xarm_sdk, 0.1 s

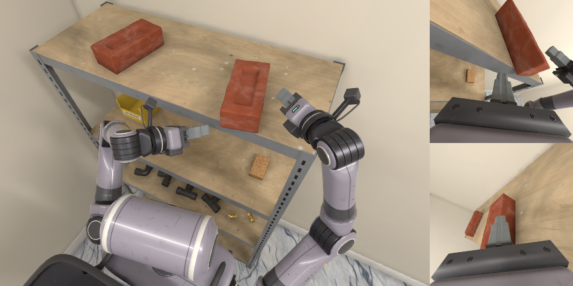R 454 -127 1583, 71 66 -25, 36 -64 -68, 0. L 345 39 1480, 80 -50 -33, -23 -76 60, 0. Camera -19 -184 2004, 52 27 -81, 45 -89 -1
right.set_servo_cartesian([454.0, -127.2, 1583.3, -110.3, -43.7, -32.5])
right.set_gripper_position(0)
left.set_servo_cartesian([345.4, 39.3, 1480.4, 119.0, -46.4, 35.7])
left.set_gripper_position(0)

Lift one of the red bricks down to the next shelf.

right.set_servo_cartesian([454.5, -128.0, 1582.0, -114.0, -40.1, -27.5])
left.set_servo_cartesian([364.6, 49.7, 1527.4, 117.6, -43.7, 40.3])
